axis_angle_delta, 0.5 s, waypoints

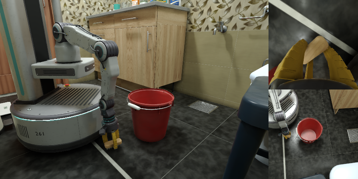R 340 -190 36, 11 -7 -99, -99 -2 -11, 50. Camera 503 -894 601, -6 94 -32, 100 6 -1

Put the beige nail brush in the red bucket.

position: 2.7 0.4 19.9; rotation: -0.53 -0.82 0.23 12.6; gripper: 4.0
